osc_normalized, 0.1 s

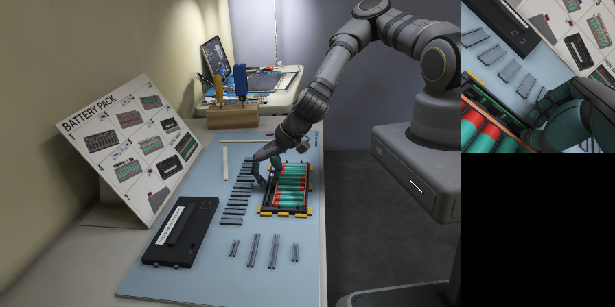R 434 -77 34, 0 3 -100, 94 -35 -1, 13, tips 13 26 104, 17 53 106, 4 51 105. Base. Camera 516 637 481, 0 -89 -45, -99 6 -12

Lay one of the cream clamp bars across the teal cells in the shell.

[-0.001, 0.000, 0.018, 0.000, 0.000, 0.000, 0.67, 0.000, 0.000, 0.000, 0.001, -0.006, 0.002, -0.006, 0.009, 0.000, 0.000, 0.000, 0.000]
